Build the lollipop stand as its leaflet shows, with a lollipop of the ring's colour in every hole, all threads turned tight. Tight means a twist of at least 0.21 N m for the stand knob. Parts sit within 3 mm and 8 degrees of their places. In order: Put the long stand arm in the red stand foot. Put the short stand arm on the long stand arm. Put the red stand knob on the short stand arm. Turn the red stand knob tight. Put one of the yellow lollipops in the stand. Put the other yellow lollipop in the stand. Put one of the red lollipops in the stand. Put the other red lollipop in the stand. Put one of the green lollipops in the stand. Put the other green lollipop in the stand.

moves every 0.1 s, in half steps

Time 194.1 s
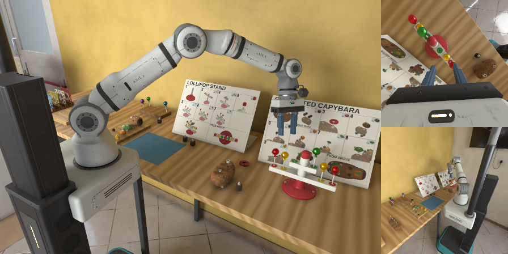C525 R587606465505596473406495467043e499523462

R420502581500474500500
R420502581501468499500
R420504581501468499500
R422504581501468499500
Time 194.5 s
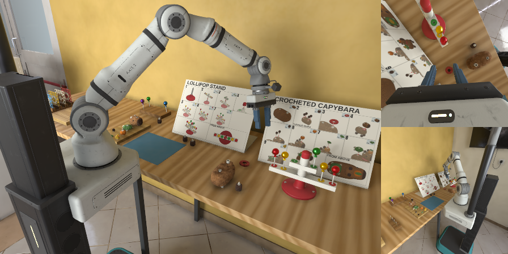C525 R572606481511596474414496449043e486509469

R422504581501466499500
R422502581501466499500
R421502580501468499500
R421504583501468501500
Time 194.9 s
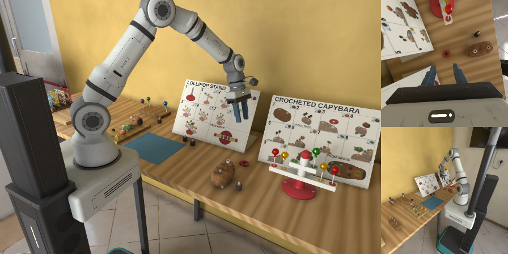C525 R553607501520596479432498427043e474501475

R421504583501468501500
R422504581501468499500
R422502581501468499500
R421504583501466499500
